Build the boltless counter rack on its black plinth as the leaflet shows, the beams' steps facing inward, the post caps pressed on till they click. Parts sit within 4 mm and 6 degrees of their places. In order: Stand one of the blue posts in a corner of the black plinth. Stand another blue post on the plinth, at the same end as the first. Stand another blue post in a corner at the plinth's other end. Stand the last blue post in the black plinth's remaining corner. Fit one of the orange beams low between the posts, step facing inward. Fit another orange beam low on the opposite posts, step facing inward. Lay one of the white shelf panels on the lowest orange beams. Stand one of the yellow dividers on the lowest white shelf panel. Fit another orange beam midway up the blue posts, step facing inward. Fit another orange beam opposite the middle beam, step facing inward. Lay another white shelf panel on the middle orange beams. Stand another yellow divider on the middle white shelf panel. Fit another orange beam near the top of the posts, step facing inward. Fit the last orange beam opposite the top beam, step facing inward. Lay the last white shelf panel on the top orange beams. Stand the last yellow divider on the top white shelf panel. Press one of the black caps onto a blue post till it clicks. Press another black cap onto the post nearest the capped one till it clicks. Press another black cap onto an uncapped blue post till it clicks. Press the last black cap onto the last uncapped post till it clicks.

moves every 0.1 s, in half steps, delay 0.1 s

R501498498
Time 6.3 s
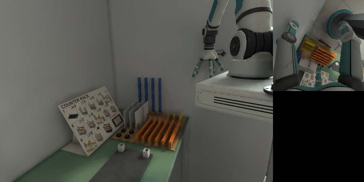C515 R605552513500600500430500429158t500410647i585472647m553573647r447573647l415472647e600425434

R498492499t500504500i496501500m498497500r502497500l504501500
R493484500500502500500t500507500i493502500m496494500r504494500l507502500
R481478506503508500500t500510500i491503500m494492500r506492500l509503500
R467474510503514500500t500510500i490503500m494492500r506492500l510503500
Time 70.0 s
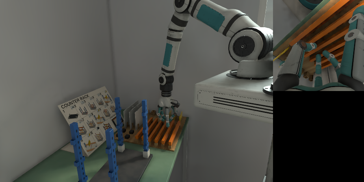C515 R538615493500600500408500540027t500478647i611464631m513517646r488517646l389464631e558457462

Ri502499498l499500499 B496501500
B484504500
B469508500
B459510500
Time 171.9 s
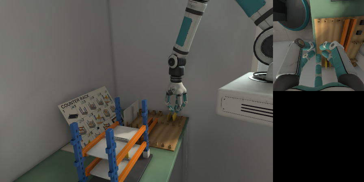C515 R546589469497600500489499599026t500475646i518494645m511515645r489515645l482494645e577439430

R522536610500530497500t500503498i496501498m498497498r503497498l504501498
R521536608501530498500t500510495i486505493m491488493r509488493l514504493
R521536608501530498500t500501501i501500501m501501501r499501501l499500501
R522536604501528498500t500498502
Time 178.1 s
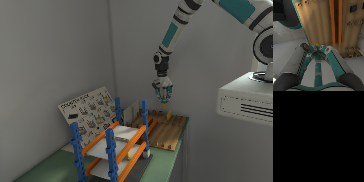C515 R533582488506600499498501600008t500487645i508497647m508508646r492509645l492497647e571445434

R453428412500468507500
R455426411500468507500i489504493l510503494
R455426411501468506500
R452428411501468506500
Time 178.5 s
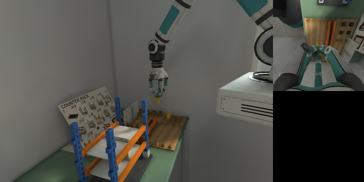C515 R521564466500600501470499595008t500487646i508497647m508508646r492509645l492497647e576430413

R450432410501468506500
R450438407502468507500t500511493r511488490
R449446401502466507500
R448454400504464505500
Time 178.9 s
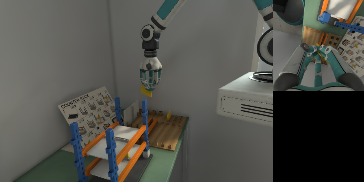C515 R511552448496600503450496587008t500487645i508497647m508508646r492509645l492497647e580425403

R446470396505462506500
R444488395505462506500m488487489
R447514397505462506500
R450540404505464506500
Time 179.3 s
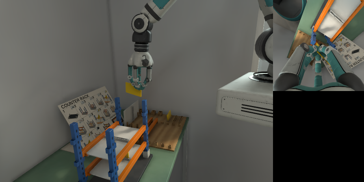C515 R498545425491599505428490569008t500487645i508497647m508508646r492509645l492497647e581423393

R455560413504468505500
R461572425504472505500
R470580440505478504500
R478582453503482502500
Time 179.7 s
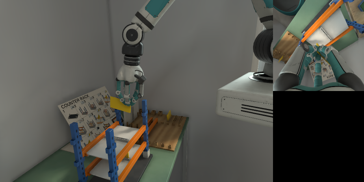C515 R487557406486599507414485548008t500487645i508497647m507508646r492509645l492497647e570427389

R488574473500488503500
R496558489i490503494r512488489
R502532497
hold
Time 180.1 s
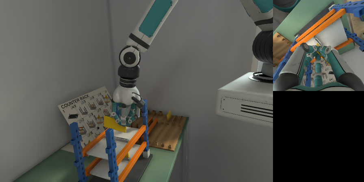C515 R483574399485599507410483540008t500487645i508497647m508508646r492509645l492497647e558434388

hold
hold
hold
R502498501
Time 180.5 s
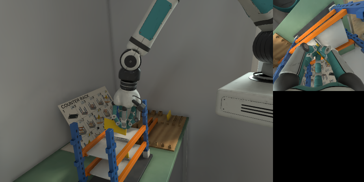C515 R483575398484599507410483540008t500487645i508497647m508508646r493509645l492497647e558435388

R503498502
hold
hold
Rm487486488r512488489
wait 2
R503500502
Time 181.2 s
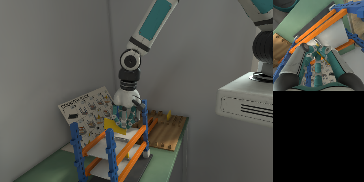C515 R483575399484599507410483540008t500487645i508496647m507508646r493508645l492497647e558435388

R503504502499500502500
R506508502498500503500
R506510502498500503500
R505508504498500503500
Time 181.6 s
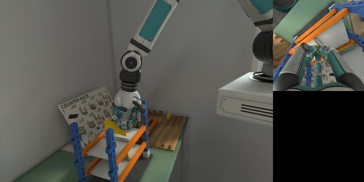C515 R483577399483598506410482540008t500487645i508496647m507508646r493508645l492497647e557435389

R505508504
R504510501
R503510500
R503508500
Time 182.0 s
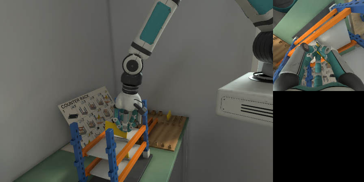C515 R483579400482598505410482540008t500487645i508496647m507508646r493508645l492497647e556436389

R507504498
R511502496
R506500499496500495500
R498498503494500488500
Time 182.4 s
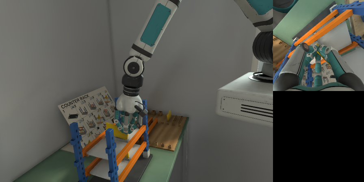C515 R484581399483598504410482540008t500487645i508496647m507508646r493508645l492497647e555437389

R494498505493500482500
R493498502493500482500
R496502502494500488500
R500506503
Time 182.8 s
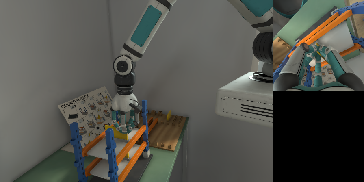C515 R483581400495600499409496541008t500487645i508496647m507508646r493508645l492497647e552440391

R503508502
hold
R503500500
hold
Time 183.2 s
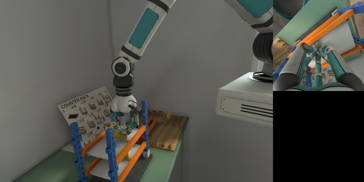C515 R483582400496600499409497541008t500487645i508496647m507508646r493508645l492497647e550441392

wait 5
R504498498
hold
hold
hold
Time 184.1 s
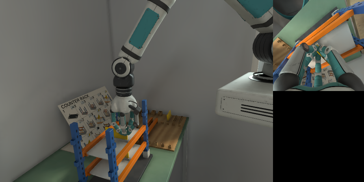C515 R483583400496600499409497541008t500487645i508496647m507508646r493508645l492497647e550441392

Rt501508496i496502497m490490492r510491493l504501498
Rt500488505i518495506m503508503r497508504l482494507
Rt500462509i562481506m522534508r478533508l438480506
Rt500431503i592472491m537553504r464552505l408472491
Rt500438497i585473478m535548501r465548501l420475482
Rt500461493i546485481m524532496r476533496l450484477
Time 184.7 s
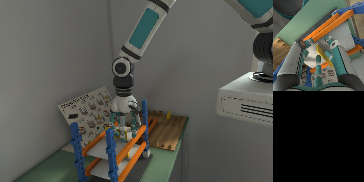C515 R483583400496600499409497541098t500437654i574476652m532544654r469544654l425475652e550441392

Rt500487496i520494487m516521494r484521494l476492483
Rt500494498i512496490l486495488
Rt500498499
Rt500497499i506498495r498503498l494498494
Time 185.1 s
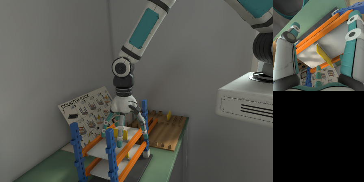C515 R483583400496600499409497541158t500412647i609465633m552571648r448571648l392464633e550441392

R504490501t500509499m499499499r501499499l496499496
R504476501t500513499m496495499r503496499
R503452502t500512500m494493500r505493500
R503422502t500508500m494492500r506492500
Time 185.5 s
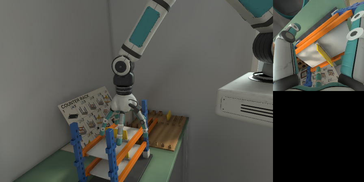C515 R483580400496600499409496541153t500419647i613463629m551570647r449570647l391464633e551440391

R502398507t500505500m494492500r506491500
R504388518t500505500m494491500r506491500
R504390538t500504500m494491500r506492500
R506404562t500504500m494491500r507491500
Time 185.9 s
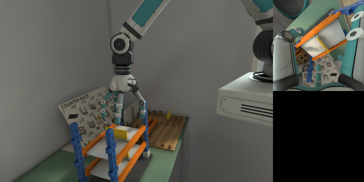C515 R483560402495600499409496541130t500428647i613463629m543560647r456559647l391464633e563431391

R506428585t500505500m493491500r507491500
R507458603501500498500t500507500m493491500r507491500
R512488614t500508500m493491500r506491500
R516514615501500498500t500508500m493491500r506491500
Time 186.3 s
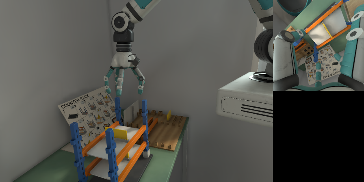C515 R484544420496600499409497541109t500434647i613463629m536549647r464549647l391464633e570428395

R520530610501500498500t500508500m493491500r507491500
R524546604t500507500m493491500r507491500
R530560596501500498500t500508500m493490500r507490500
R534570588t500509500m493490500r507490500
